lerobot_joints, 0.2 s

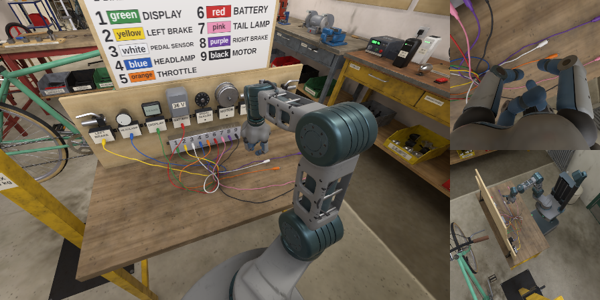R joints 75 -72 4 107 19 63 147, 453 -241 144, 8 -15 -98, -98 -21 -5, 13, tips 0 -16 158, 45 0 157, 0 16 158, 23 0 98. Torso joints 494. Base. Head -27 43. Camera 12 124 671, 65 -33 -69, -46 -89 0
{"j1.pos": 74.6, "j2.pos": -72.0, "j3.pos": 3.7, "j4.pos": 106.6, "j5.pos": 19.5, "j6.pos": 63.2, "j7.pos": 147.5, "grip.pos": 8, "thumb_x.pos": 0.0, "thumb_y.pos": -16.0, "thumb_z.pos": 157.6, "index_x.pos": 44.9, "index_y.pos": 0.0, "index_z.pos": 157.3, "middle_x.pos": 0.0, "middle_y.pos": 15.9, "middle_z.pos": 157.6, "ring_x.pos": 23.5, "ring_y.pos": 0.0, "ring_z.pos": 98.2, "t1.pos": 494.4, "forward.pos": 0.0, "left.pos": 0.0, "turn_left.pos": 0.0, "pan.pos": -27.5, "tilt.pos": 43.4}

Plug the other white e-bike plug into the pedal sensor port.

{"j1.pos": 77.4, "j2.pos": -63.3, "j3.pos": 11.0, "j4.pos": 102.7, "j5.pos": 8.1, "j6.pos": 61.0, "j7.pos": 155.3, "grip.pos": 8, "thumb_x.pos": 0.0, "thumb_y.pos": -16.1, "thumb_z.pos": 157.9, "index_x.pos": 45.1, "index_y.pos": 0.0, "index_z.pos": 157.1, "middle_x.pos": 0.0, "middle_y.pos": 16.1, "middle_z.pos": 157.8, "ring_x.pos": 23.4, "ring_y.pos": 0.0, "ring_z.pos": 98.1, "t1.pos": 494.3, "forward.pos": 0.1, "left.pos": 0.0, "turn_left.pos": 0.0, "pan.pos": -27.3, "tilt.pos": 43.4}
